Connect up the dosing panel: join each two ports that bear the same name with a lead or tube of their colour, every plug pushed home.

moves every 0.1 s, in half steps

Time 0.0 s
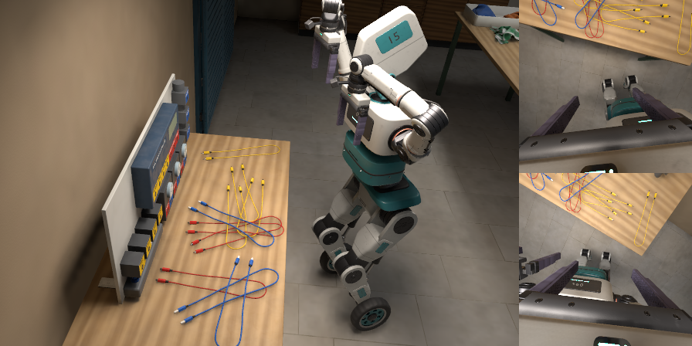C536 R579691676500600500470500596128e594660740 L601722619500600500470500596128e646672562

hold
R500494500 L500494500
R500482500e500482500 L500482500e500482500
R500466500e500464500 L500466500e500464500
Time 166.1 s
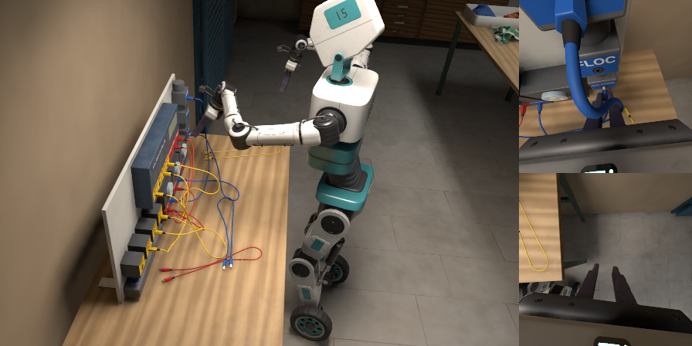C536 R553771799476597506526500597032e644712795 L452780700448585504509500600012e505732625

L480500497501498503500
L472498497501498504500
L464496494501496509500
L453496491503496511500
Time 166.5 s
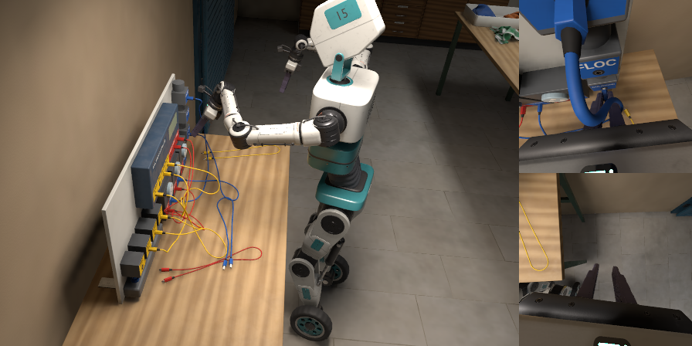C536 R553771799476597506526500597032e644712795 L451780700448585504508500600012e505732625

L446494491501496515500
L442494489503496518500
L449494489503496518500
L453494491
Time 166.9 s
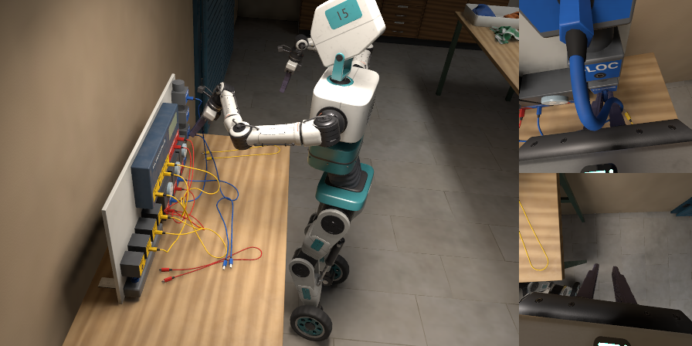C536 R553771799476597506526500597032e644712795 L449781700445584505508499600012e505733624

L465496492499496510500
L477496494499498504500
L488498498500500500500
L498498499501500498500e497494501
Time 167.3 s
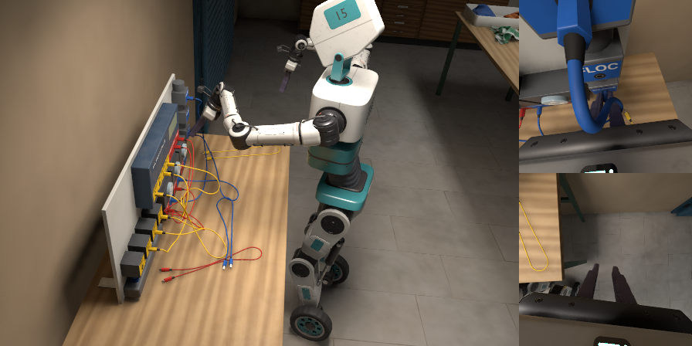C536 R553771799476597506526500597032e643712795 L449781700446584504508500600012e505733625

L500498500e498494499
Le498494499
hold
hold
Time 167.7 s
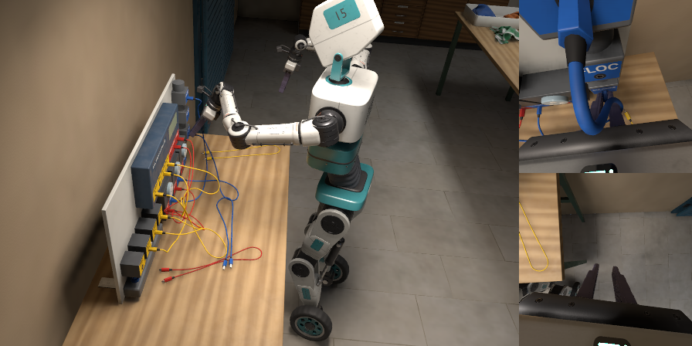C536 R552771799476597506526500597032e643712795 L449781700446584504508500600012e504732625

L502498501500500500520
L504496501
hold
L508494503
L521488501
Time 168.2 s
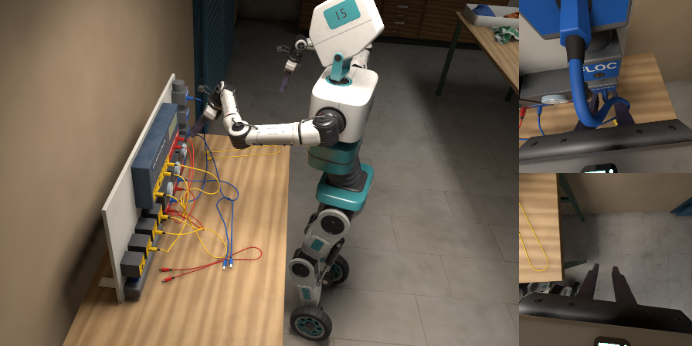C536 R553771799476597506526500597032e643712795 L451779700446584505508500600032e504731625

L533484496500500500500
L550478489500502500500
L563472483500504500500
L560476465499508497500
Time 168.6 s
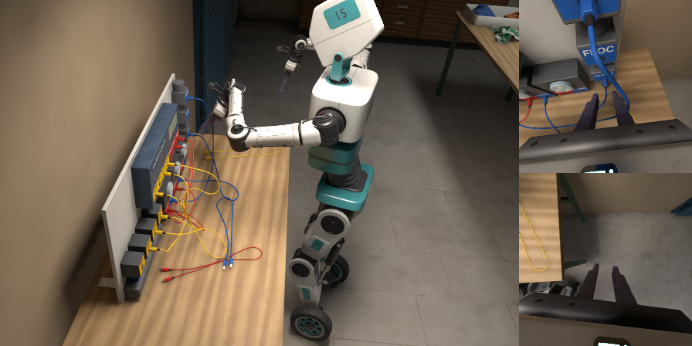C536 R553771799476597506526500597032e643712795 L462774697446584506511499599032e504732621

L550486445497516495500
L537496422498524493500
L528504404498526493500e502502379
L529510394497518495500e512498382
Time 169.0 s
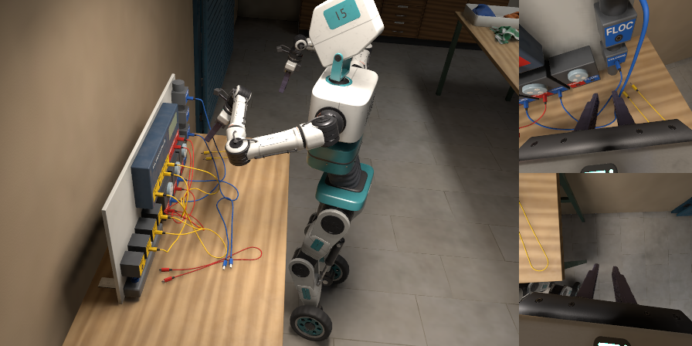C536 R553771799476597506526500597032e644712795 L470773679450586514527500596032e503733600

L538512392497504497500
L549516392499482502500
L558520389501462504500
L563520386500450506500
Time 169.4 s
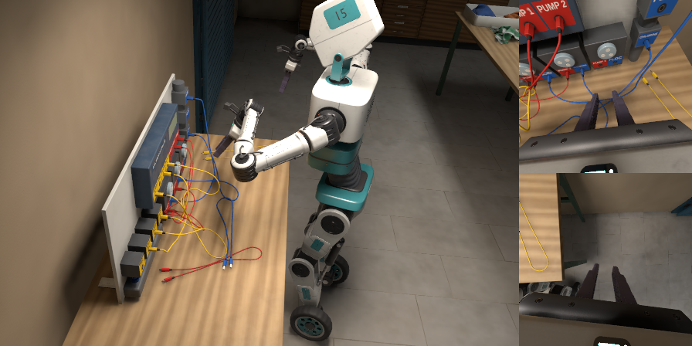C536 R553771799476597506526500597032e644712795 L481776655446584506510499600032e509735580

L566520385499444508500e515494463
L561524381497440508500e505466466
L552524376497438508500e506462468
L543526371496438507500e508456463
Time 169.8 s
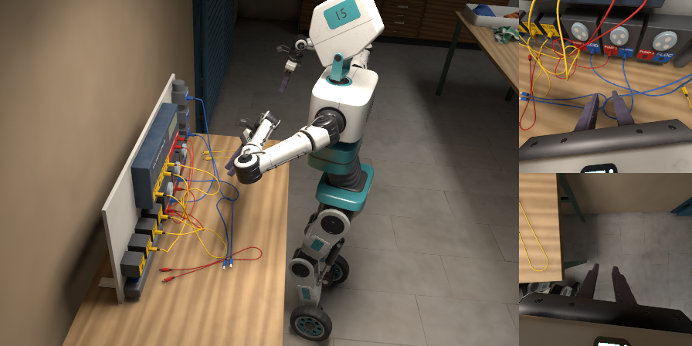C536 R553771799476597506526500597032e644712795 L494781629443580481466499594032e512731571

L537530369494440506500e511448461
L532532367494440506500e518452458
L530530365494438506500e528466454
L532528365492440506500e539486446
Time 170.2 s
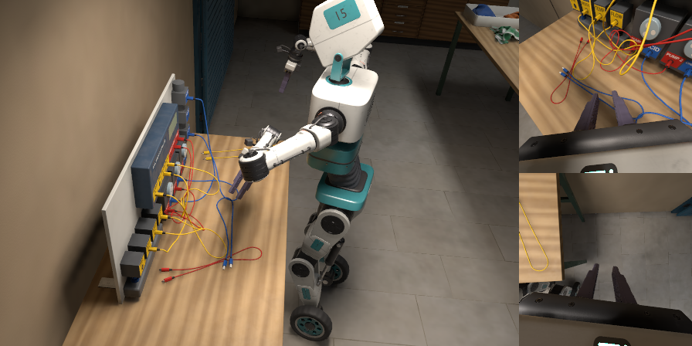C536 R553771799476597506526500597032e644712795 L501788600454576454428499569032e516721561

L527528368492440506500e549494442
L511530371490440505500
L497532375491442503500
L487534380491444501500
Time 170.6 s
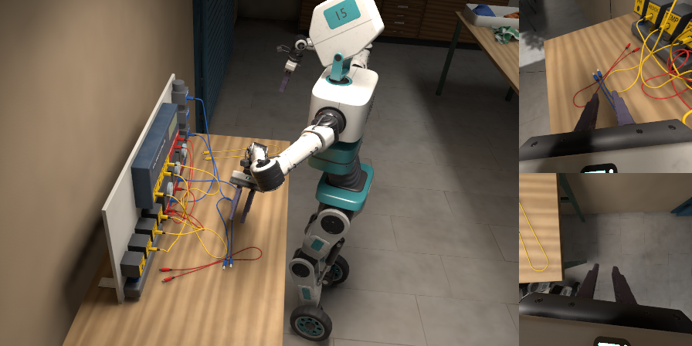C536 R553771799476597506526500597032e644712795 L504794575474571435407500536032e528720549

L483532387491448501500
L483530404493460502500
L488530422495472503500
L491526444497486501500
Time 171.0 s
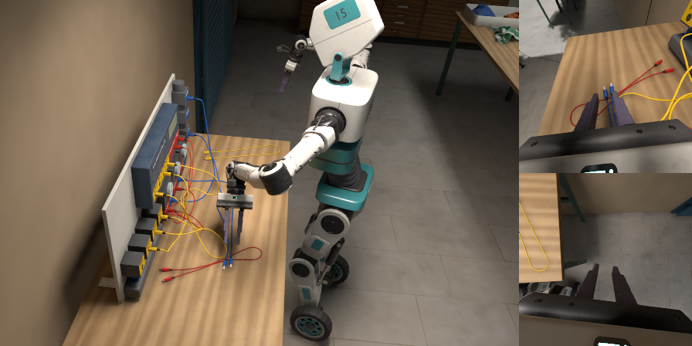C536 R553771799476597506526500597032e644712795 L501801553497567426400500504032e533720544

L496522463500496500500
L499514478
L500510487
hold
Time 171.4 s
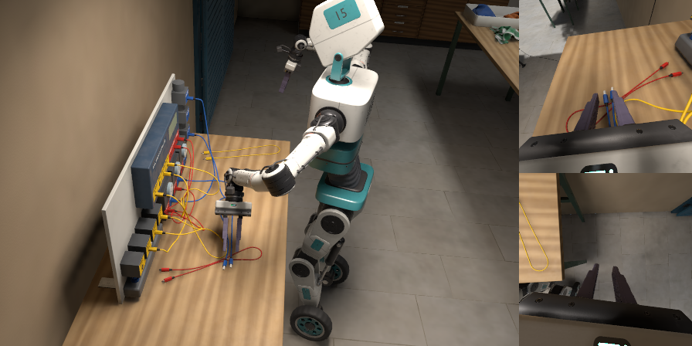C536 R553771799476597506526500597032e644712795 L500805547498567426400500502032e535720543

hold
hold
L501504498509500509497
L502510494521500520491
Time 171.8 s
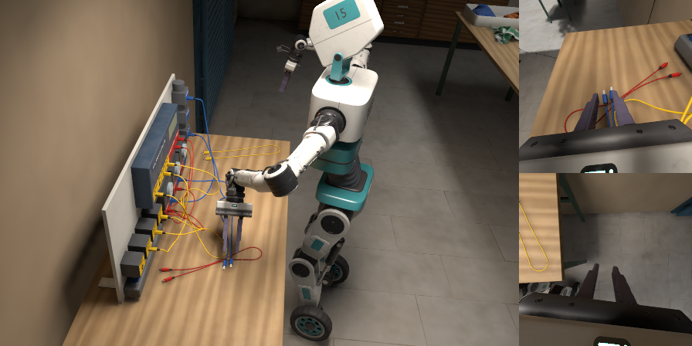C536 R552771799476597506526500597032e644712795 L500805547496569428400497502032e537719542

L505516491531500527500
L505520491535502533490
L504522493527502526500e573478470
L503522497515502513500e536492487
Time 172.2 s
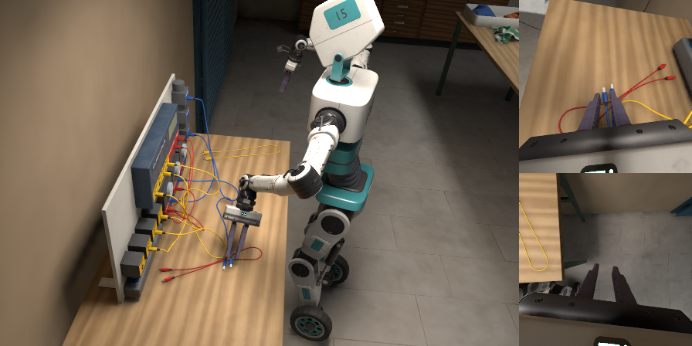C536 R553771799476597506526500597032e643712795 L501809545480581445403476500024e554713534

L500520500e508500496
L500516500502500501500e496502501
L502510501e496500501
L506506500501500496500e498500499
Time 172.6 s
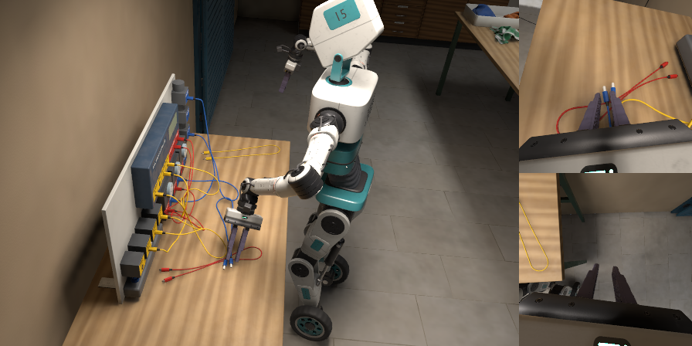C536 R553771799476597506526500597032e643712795 L502813545478582447403474500022e555713534

L511504499499500483500
L511502499498500468500
L508504501499500466500
L508506501501500471478
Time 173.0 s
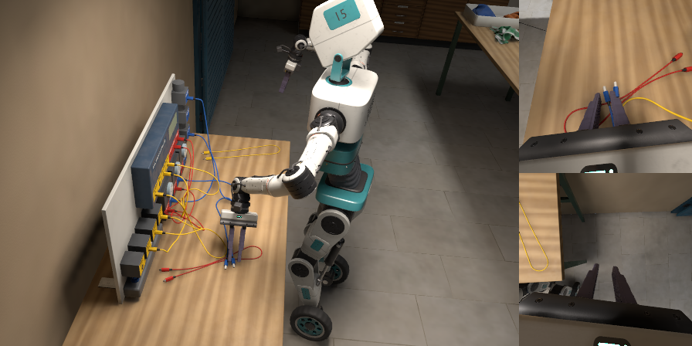C536 R553771799476597506526500597032e643712795 L504814545496585447400495500022e550715535

L504504499501500484500
hold
hold
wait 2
L499502497
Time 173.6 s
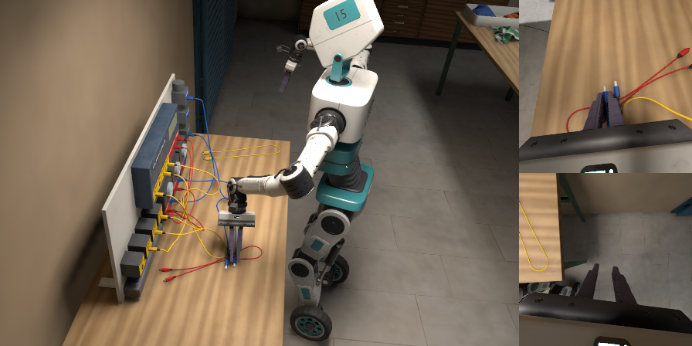C536 R553771799476597506526500597032e643712795 L504814545500585447400499500012e549715536

L497502497500500500510
L499502497500500500508
hold
hold
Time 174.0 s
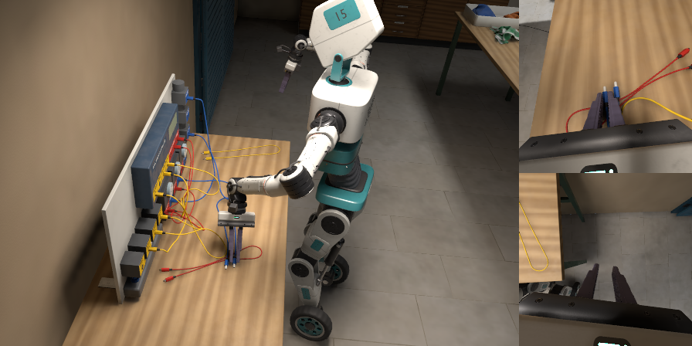C536 R553771799476597506526500597032e643712795 L504814544500585447400499500021e549715536

hold
hold
L500500500500500500480
hold
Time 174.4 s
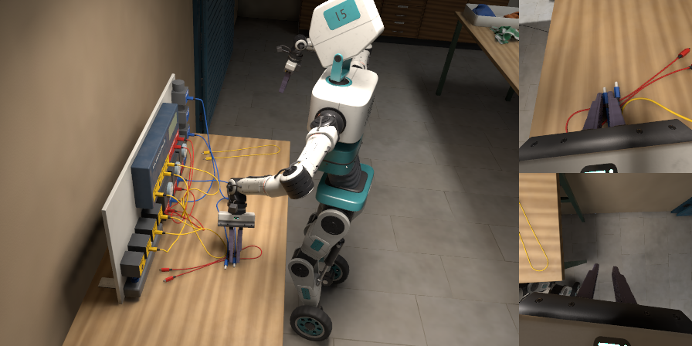C536 R553771799476597506526500597032e643712795 L504814544500585447400499500012e549715536

hold
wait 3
L499490504
L497478508500502500500
L495464515
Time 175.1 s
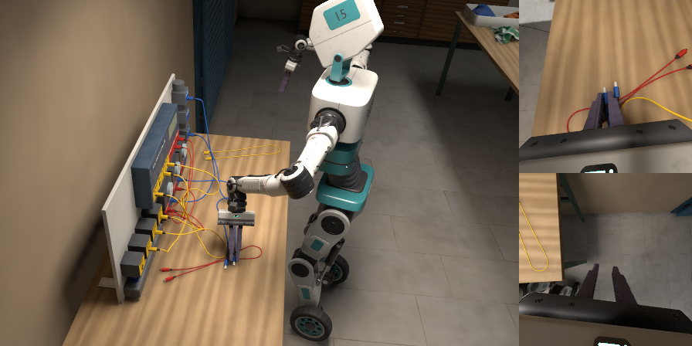C536 R553771799476597506526500597032e643712795 L504813545500585447400499500012e549715536

L495454528499504502500
L489450551497512501500
L482452574496518499500
L473458592496522499500e441510527
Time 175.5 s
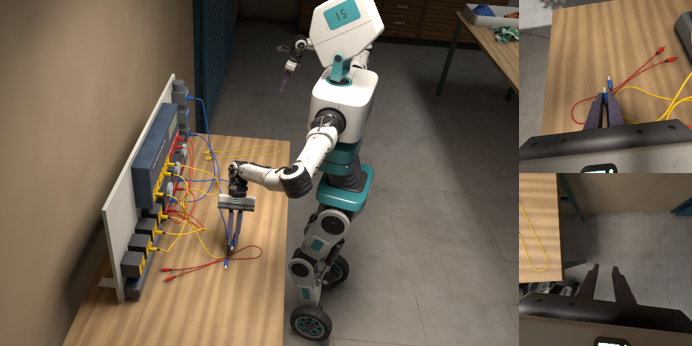C536 R553771799476597506526500597032e643712795 L501801556494584446400499509012e546715537

L469462606498526499500e423506540
L469468612498532499500
L471472613497536501500
L478482617498542499500
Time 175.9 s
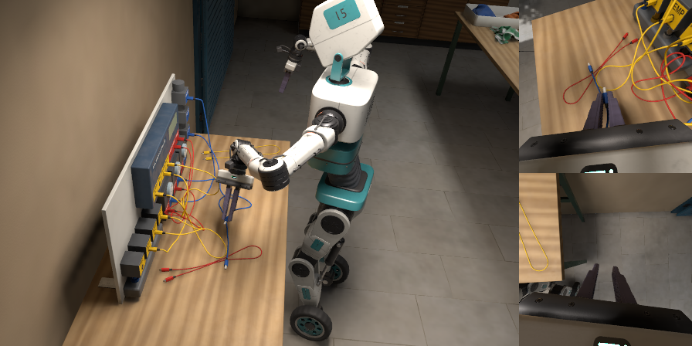C536 R553771799476597506526500597032e643712795 L494794580481583447405499532012e530717547

L481490620500548500500
L484498623503554499500
L487502626503556499500e444502568
L489502627503556499500
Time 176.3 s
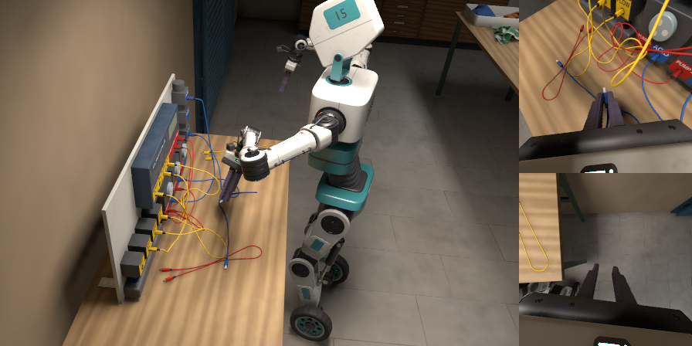C536 R553771799476597507526500597032e643712795 L490793608463583459425500567012e515719562

L487502626503556499500
L487502626503556497500
L486504626503556497500e470496566
L477506621501552498500
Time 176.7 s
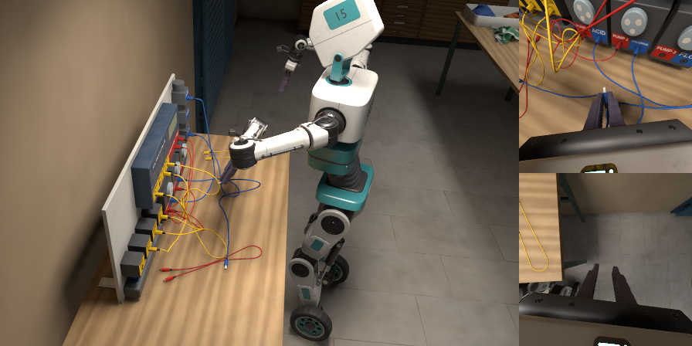C536 R552771799476597507526500597032e643712795 L487793636451584479460500592012e506720578

L465510617500546500500
L453518611503540499500
L441522602503536499500e488502549
L432520596502532501500e490500549
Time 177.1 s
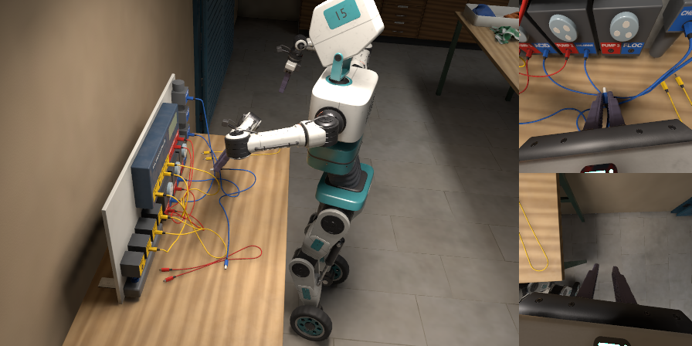C536 R553771799476597506526500597032e643712795 L477797660448585495491501600012e502720592

L429516586502528501500e493504546
L429512563502520501500e496502530
L432508539502512501500e498504525
L441506518502506501500e499504515
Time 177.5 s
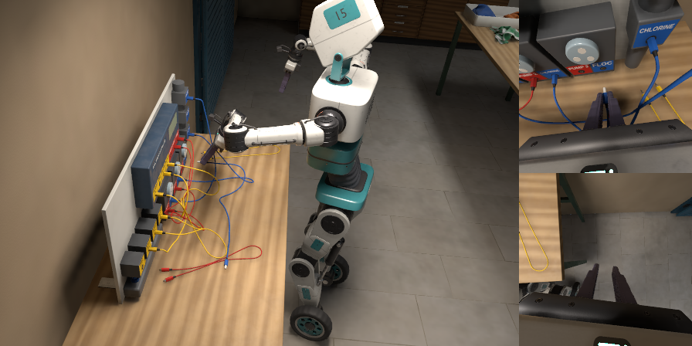C536 R552771799476597506526500597032e643712795 L462799675447585503507501600012e501721601

L454502506e499502508
L472498501e499498502
L487498500
L496500499
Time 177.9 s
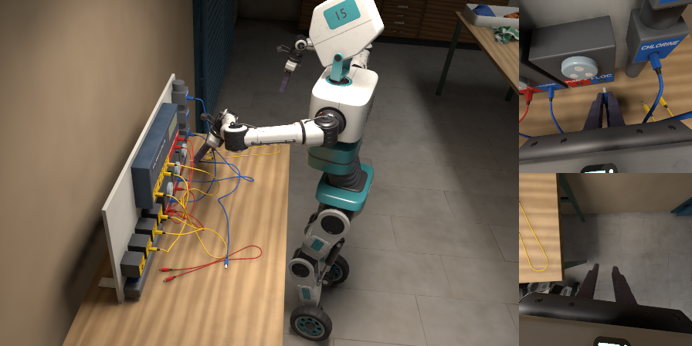C536 R553771799476597506526500597032e644712795 L455800676447585504508500600012e501721602

hold
hold
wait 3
L501500498
hold
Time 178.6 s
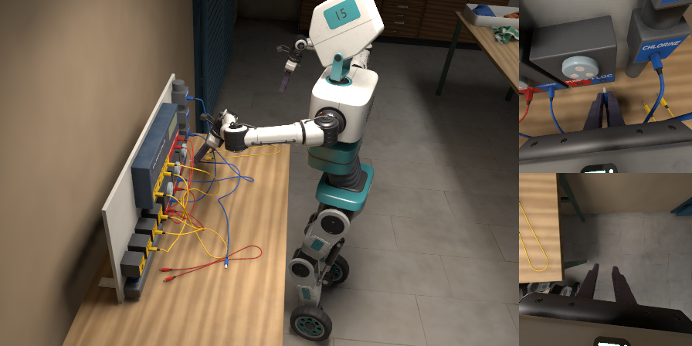C536 R553771799476597506526500597032e644712795 L455800676447585504508500600012e501721602

hold
hold
L489502501
L481504500
L480502502
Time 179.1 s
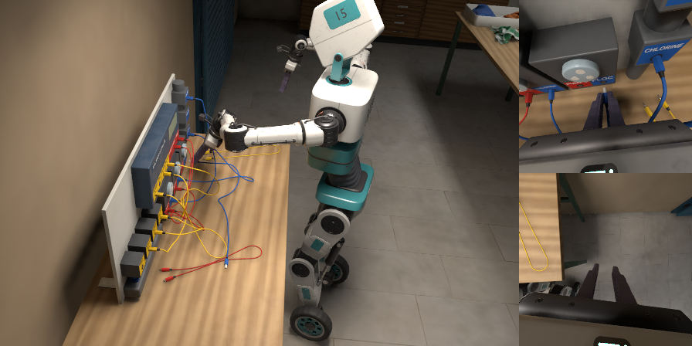C536 R553771799476597506526500597032e644712795 L453800676447585504508500600012e501721602

L482500503
L483500501
L485500501
hold
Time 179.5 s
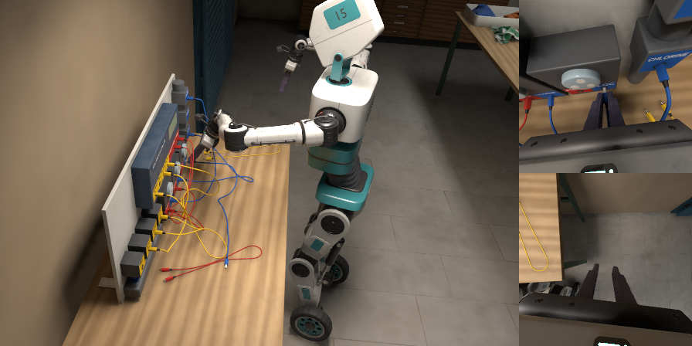C536 R553771799476597506526500597032e643712795 L449800676447585504508500600012e501722603

L497500501
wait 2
L489498501501500503500
L479496499501500504500
L469494498499500508500
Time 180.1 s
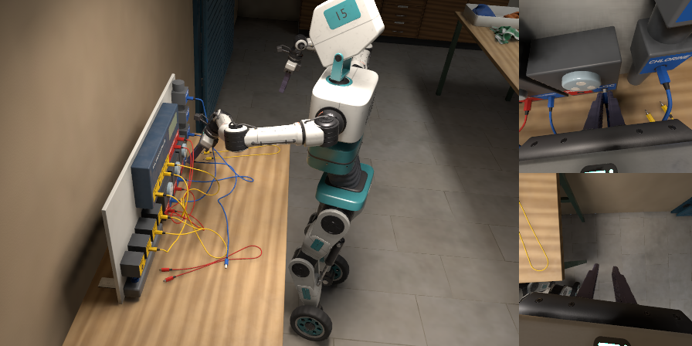C536 R553771799476597506526500597032e644712795 L449800676447585504508500600012e501722603

L459492497501498511500
L458490494502498513500
L451488494501498515500
L451488494501498517500
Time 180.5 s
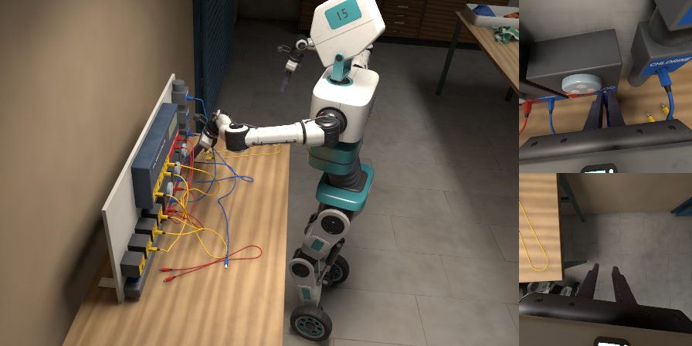C536 R553771799476597506526500597032e644712795 L447800676446584504508500600012e501722604

L453490495501498517500
L468494496501498511500
L482496498501498503500e499494504
L496498501501500498500e499494504
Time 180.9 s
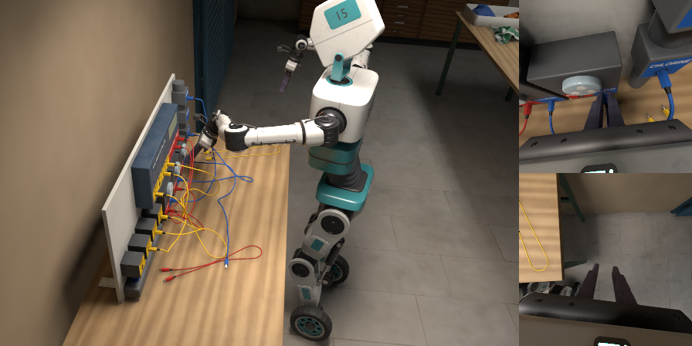C536 R553771799476597506526500597032e643712795 L447800676445584504508500600011e501722604

L506500500501500498500e499498502
L508502501501500498500
hold
hold
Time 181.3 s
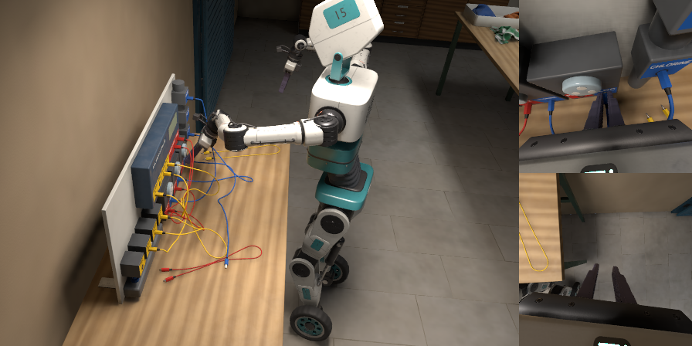C536 R552771799476597506526500597032e643711795 L447800676446584504507500600011e501721604

L503500499
L496498499499500502500
L482496496499500504500
L470494494499500508500
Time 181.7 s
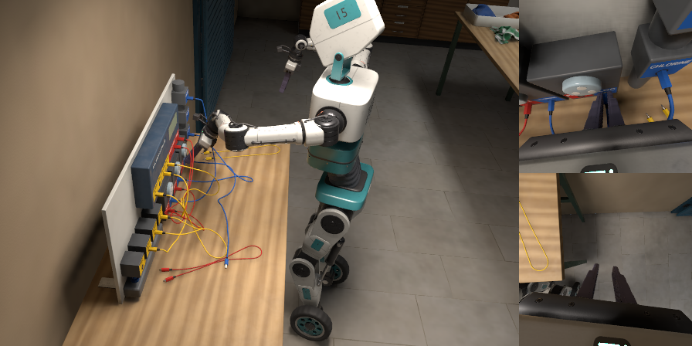C536 R553771799476597506526500597032e644712795 L447800676446584504508500600011e501722604

L460492493501498511500
L452490492499498515500
L450490492501498517500
L452492492
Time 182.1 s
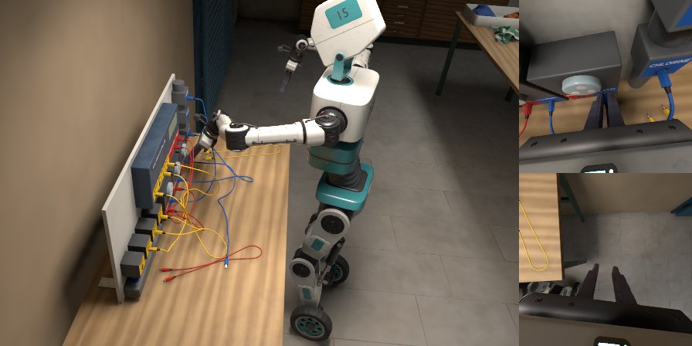C536 R553771799476597506526500597032e644712795 L447800676444583504508500600011e501722604

L466494495501498509500
L480496497501498503500
L494498498501500498500
L506500500499500496500
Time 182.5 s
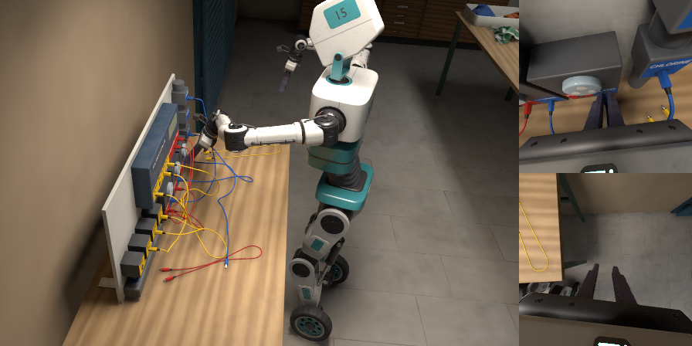C536 R552771799476597506526500597032e643712795 L447800676446584504508500600011e501722603

L508502501
hold
hold
L504500501501500498510e499492504
L502498501500502500508
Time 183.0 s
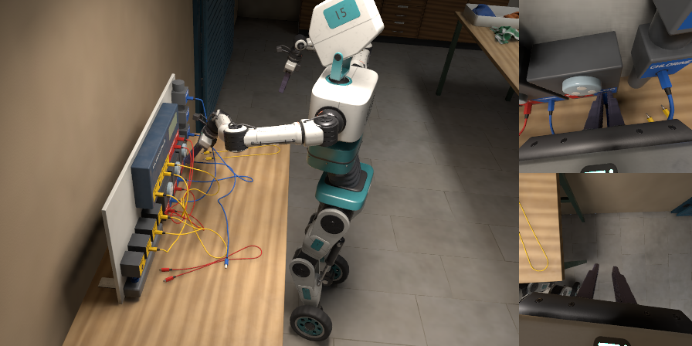C536 R552771799476597506526500597032e643711795 L447800676446584504507500600011e501721604

hold
L503498499500500500500
L509502499
L517504499
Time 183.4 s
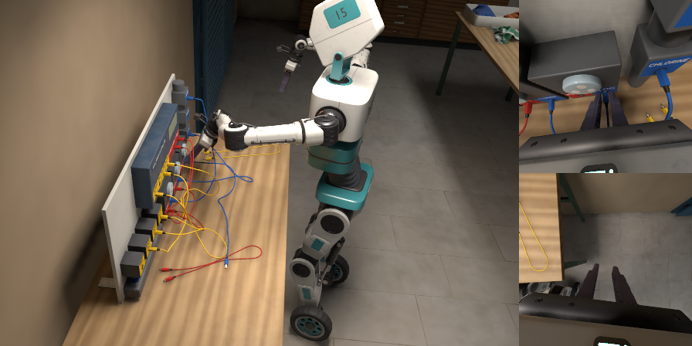C536 R553771799476597506526500597032e644711795 L448800676445584504508500600019e501721603

L526506498
L530508497
L525508496
L518506497
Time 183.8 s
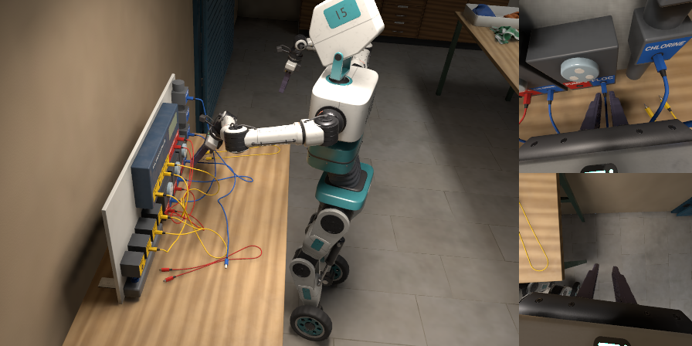C536 R553771799476597506526500597032e644711795 L453801676445584504508500600019e501722602

hold
hold
L500500500500500500481
hold
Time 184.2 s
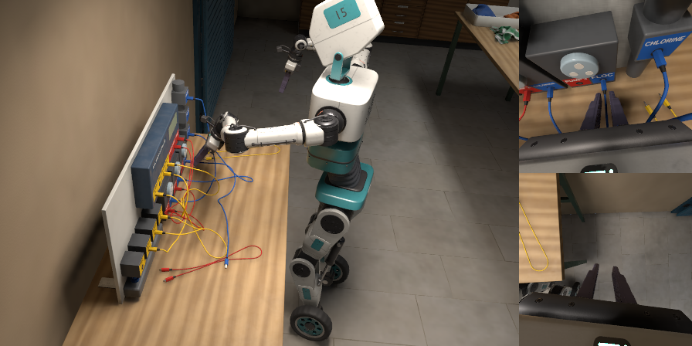C536 R553771799476597506526500597032e644711795 L455802676445584504508500600019e501722602

hold
hold
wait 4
L492498499499500502500
L482496498501498504500
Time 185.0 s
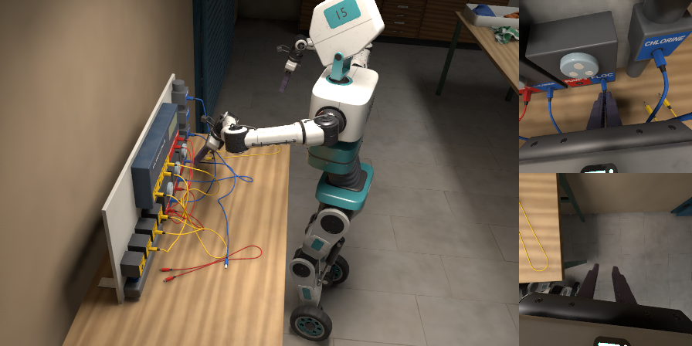C536 R553771799476597506526500597032e644711795 L455802676446584504508500600005e501722602

L467494497499498508500
L453490495501498511500
L443490494502498513500
L439490492501496517500
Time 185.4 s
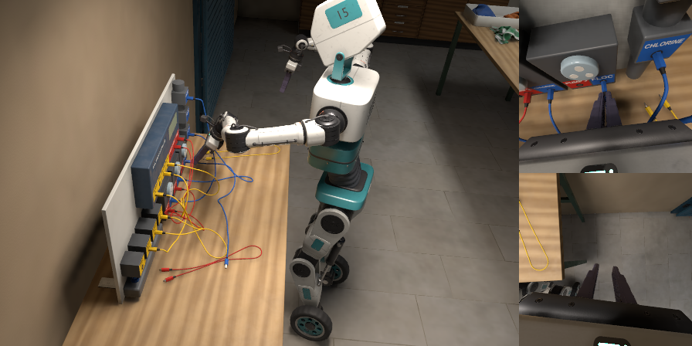C536 R553771799476597506526500597032e644711795 L454801676445583505508500600005e501723602

L442492491500496519500
L446494492
L460496493501498509500e498494499
L476500496501498503500
